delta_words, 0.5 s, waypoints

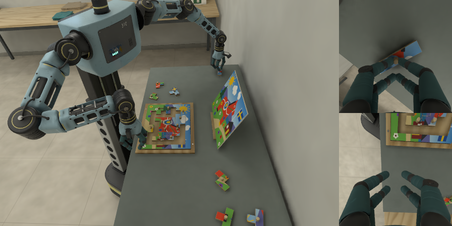R -194 685 591, 0 100 -1, 100 0 0, 24, tips 18 -20 131, 19 20 131, -19 19 131, -19 -19 131. L 274 827 1368, 0 100 1, -70 0 -71, 6, tips 19 12 130, 19 -10 130, -19 -5 128, -19 7 128. Base. Camera 855, -5 67 74, 100 8 0

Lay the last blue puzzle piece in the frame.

R right 0 open 1t500500500i500500500m500500499r500500500 L left 40 up 40 near 70 ccw 22 close 6t500491496i500516492m500510495r500490495 B500500500
